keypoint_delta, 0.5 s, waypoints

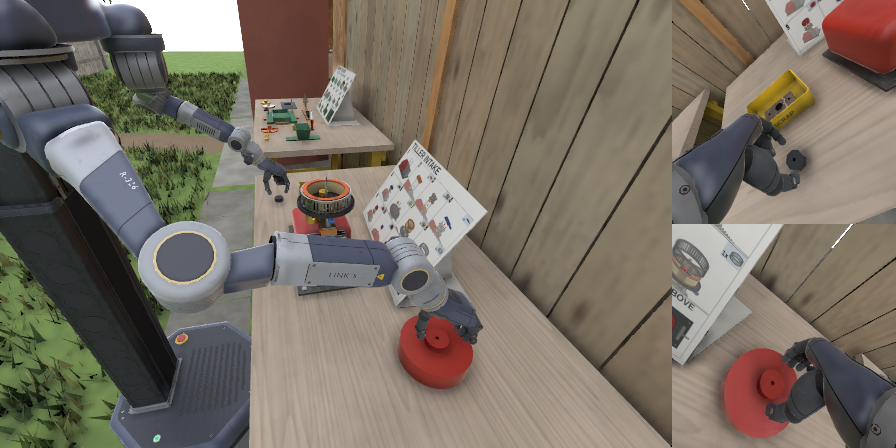R 219 516 384, 0 100 0, 98 0 21, 67, tips 15 6 124, 21 88 125, 4 88 125, -13 89 121, -28 90 109. L -222 557 1054, 0 100 0, -98 0 -21, 30, tips 15 -16 125, 15 -78 125, 7 -44 74, -10 -40 66, -21 -39 60. Base. Camera 606, 1 56 83, 100 -1 0

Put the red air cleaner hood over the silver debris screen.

R500524502t500500500i500500500m500501500r500500500 L501525499505501502496501500t500500500i500501500m500500500r500500500l500500500 B500500500
